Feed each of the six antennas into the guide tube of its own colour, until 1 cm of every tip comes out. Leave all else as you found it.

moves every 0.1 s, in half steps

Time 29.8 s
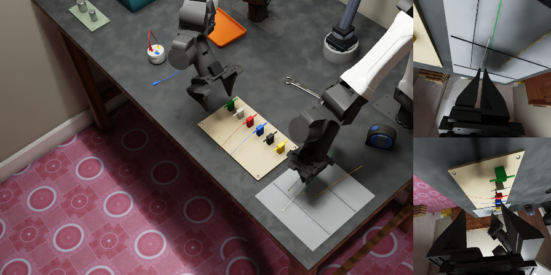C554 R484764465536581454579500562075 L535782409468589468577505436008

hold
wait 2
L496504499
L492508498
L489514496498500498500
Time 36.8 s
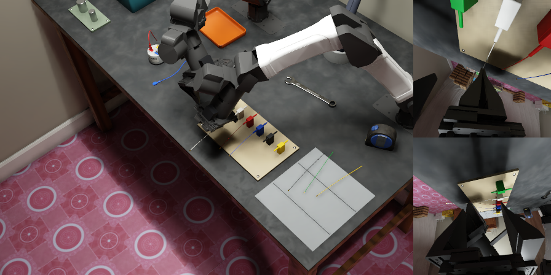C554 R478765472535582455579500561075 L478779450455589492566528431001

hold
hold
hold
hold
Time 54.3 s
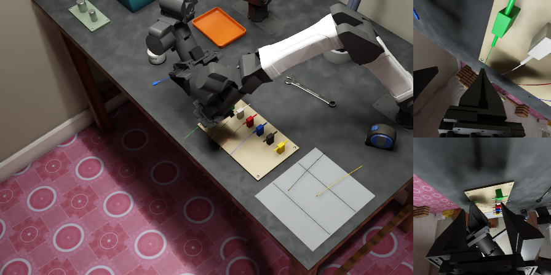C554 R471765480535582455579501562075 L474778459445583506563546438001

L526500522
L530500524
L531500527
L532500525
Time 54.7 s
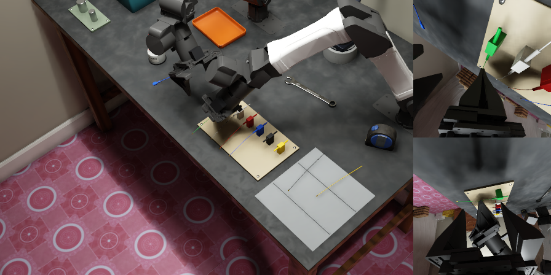C554 R471765480535582455579501562075 L480779464445583506563547438001

L530500523498500498500
L525498517
L516500513
L511500508
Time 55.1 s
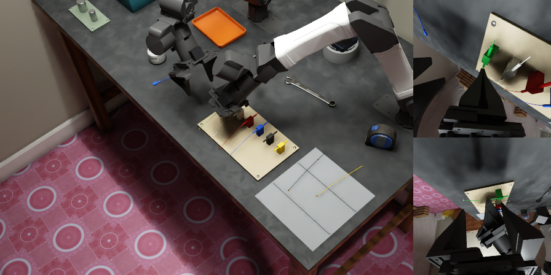C554 R471765480535582455579501562075 L484779467446584506564545438001

L505500503
hold
hold
hold
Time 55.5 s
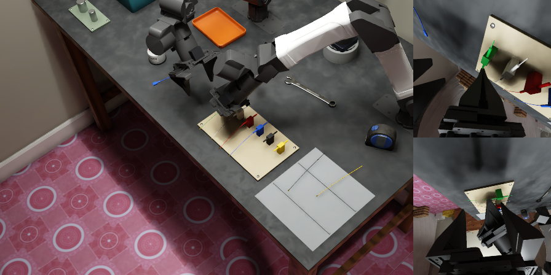C554 R471765480535582455579501562075 L485779467446584506564545438001

hold
L500500500500498500508
hold
hold
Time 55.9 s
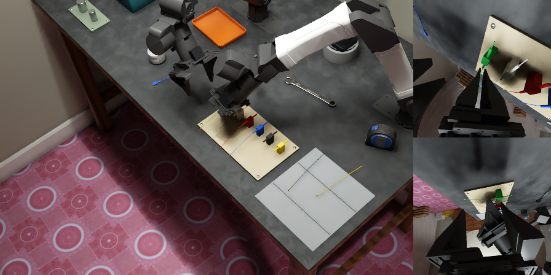C554 R471765480535582455579501562075 L485779467446584506564545438007

hold
L504494501
L510488500
L524480493
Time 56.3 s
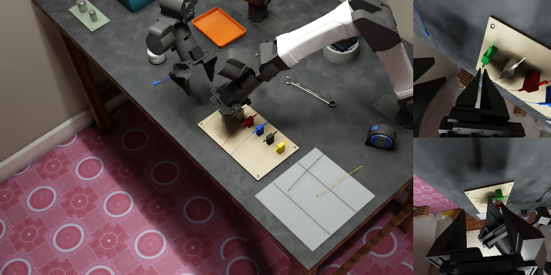C554 R471765480535582455579501562075 L486777467446584506564546438007

L539472481498500500500
L556472465493500496500
L571478445485496493500
L584488431480496490500
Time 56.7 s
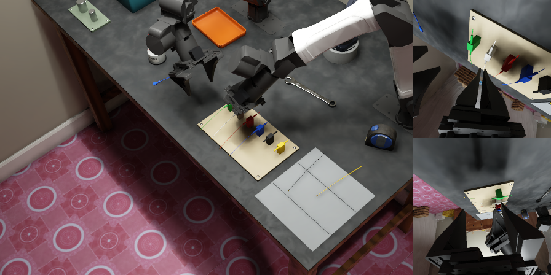C554 R471765480535582455579501562075 L496773460448585499566540436007

L591496425476496487500
L596502422476496487500
L600506421476496487500
L602508421476496487493
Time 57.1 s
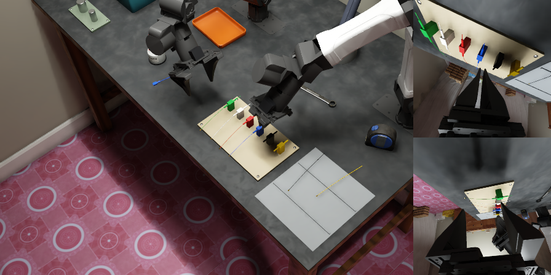C554 R471765480535582455579501562075 L514773445454588484570525433007

L599508424476496487500
L597510426476494487500
L597516426479494485500
L587526432482496488509
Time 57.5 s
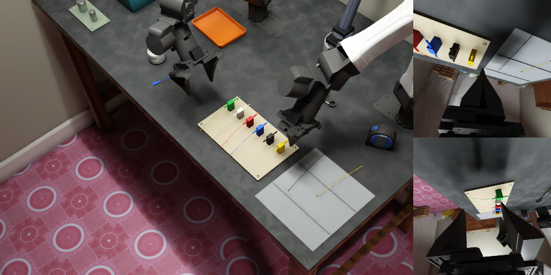C554 R471765480535582455579501562075 L531776430462587470574509433000

L567538444487498491500
L544538456
L524528470
L512516480
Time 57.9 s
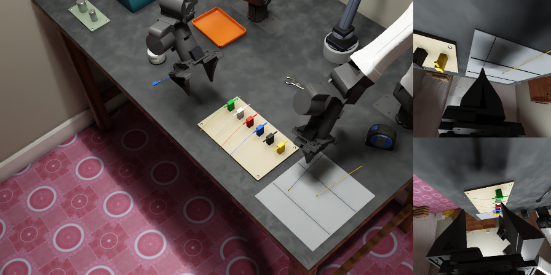C554 R471765480535582455579501562075 L539782423465587466574504433007

L506508491
hold
hold
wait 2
L496504497
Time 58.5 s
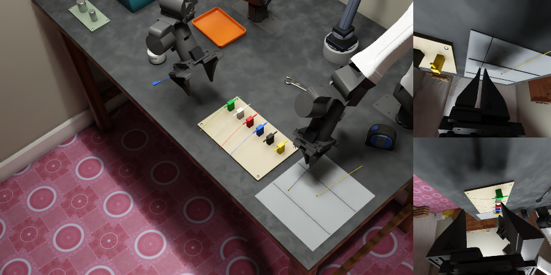C554 R471765480535582455579501562075 L539782422465587466574504433008

L491510492
L488516487
L487520485500502502500
L490520488
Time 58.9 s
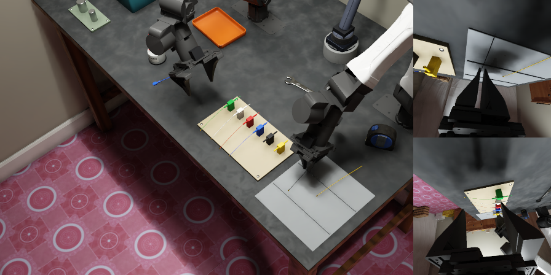C554 R471765480535582455579501562075 L538785420464587466574504433008

L493516494
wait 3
L498502500
hold
hold
L498502500500500500497
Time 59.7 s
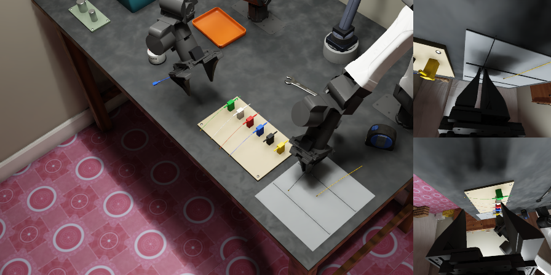C554 R471765480535582455579501562075 L537787420464587466574504433008

hold
hold
hold
hold
hold
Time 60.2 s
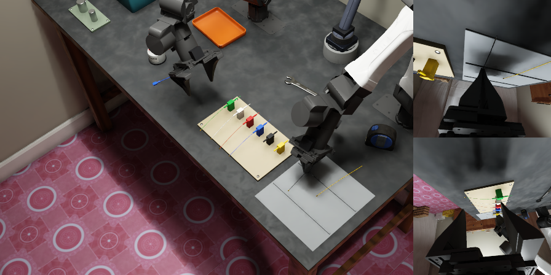C554 R471765480535582455579501562075 L537787420464587466574504433001

R505498495 L498492500
R513496488 L494478501
R523494476498500498500 L484454501502502502500
R534492464 L469436500505502505500
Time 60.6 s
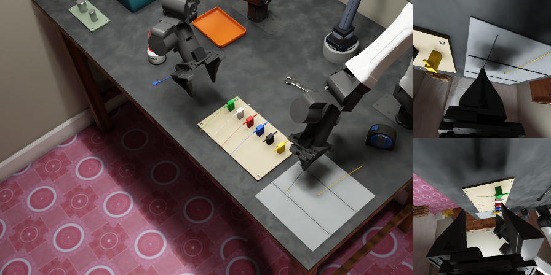C554 R474764477536582455578500562075 L535781419464587467573505432001

R545490448 L443430500509504506500
R552488435 L418436501513504507500
R558488428 L391456502515506507500
R558488426 L377476503515506507500
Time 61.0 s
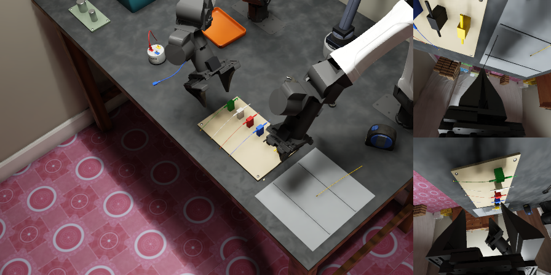C554 R484762465536581454578500562075 L519771420459588475571514431001

R558488428 L372492504515506507500
R555488430 L376498505514504509500
R549490441502502500500 L389516506513504507500
R541492451 L405536505509504506500
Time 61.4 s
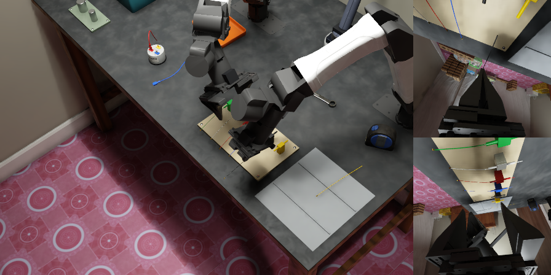C554 R494759453536581454579500562075 L497771420454587484568523430001

R529496467 L442546513
R521498480 L474544519
R510498490 L498528522
L509514518
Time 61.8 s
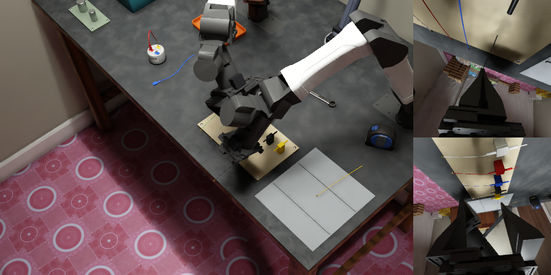C554 R497759449536582454579500562075 L492779424453587485567524430001

L510504512
L505500505
hold
hold
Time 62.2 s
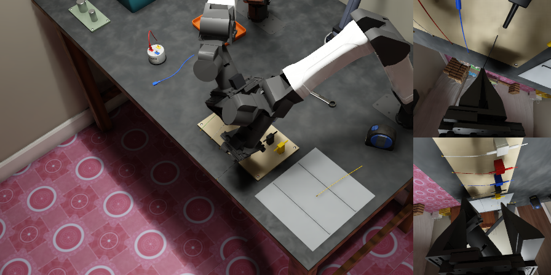C554 R497758449536581454579500562075 L494779425453587485567524430001

hold
hold
hold
hold
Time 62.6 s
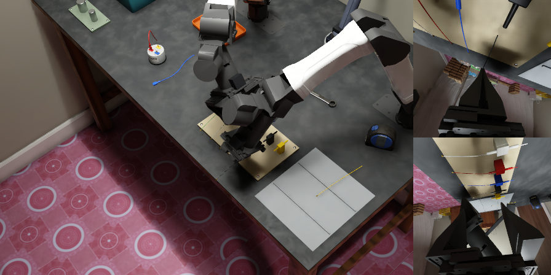C554 R497758449536581454579500562075 L494779425453587485567524430001

hold
hold
hold
hold
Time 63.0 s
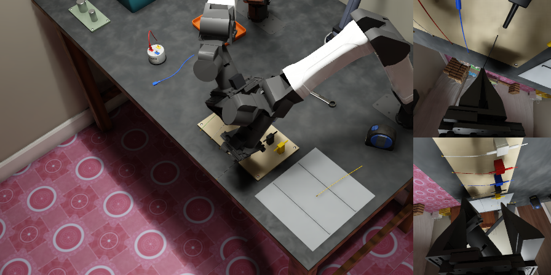C554 R497758449536581454579500562075 L494779425453587485567524430001

hold
hold
L504496501
L506496501
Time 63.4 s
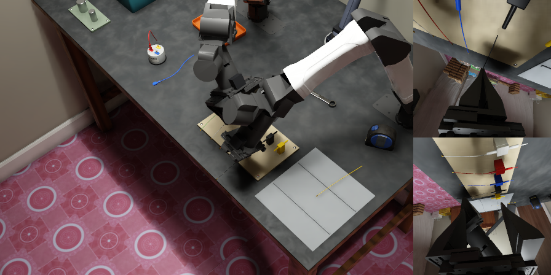C554 R497758449536581454579500562075 L494779425453587485567524430001

L506496501
L506498501
hold
hold
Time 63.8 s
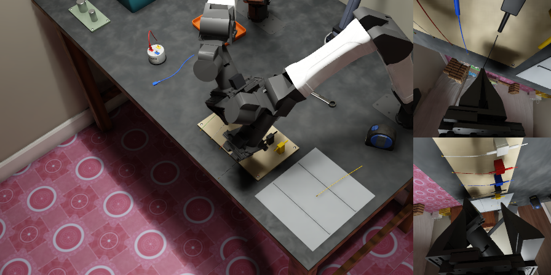C554 R497758449536581454579500562075 L495779425453587485567524430001

hold
hold
hold
L502498502
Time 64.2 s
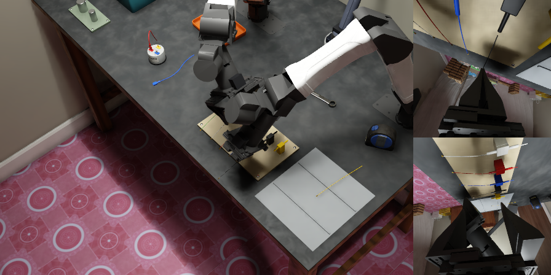C554 R497758449536581454579500562075 L495779425453587485567524430001

L505498503
L507498504
L505496503
hold
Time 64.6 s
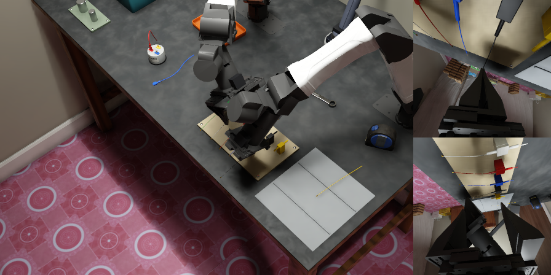C554 R497758449536581454579500562075 L496778426453587485567524430001

hold
L500500500
hold
hold
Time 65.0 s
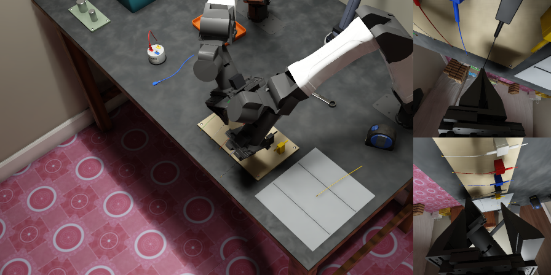C554 R497758449536581454579500562075 L497778426453587485567524430001

hold
hold
hold
L502498502
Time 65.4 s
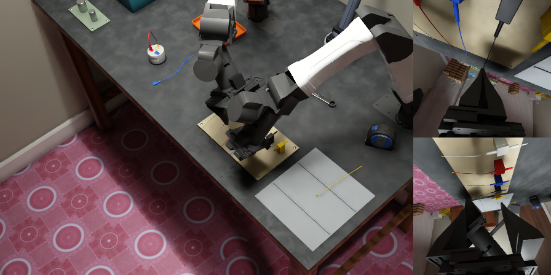C554 R497758449536581454579500562075 L497778426453587485567524430001

L505498505
L510498510
L518498514
L524498521
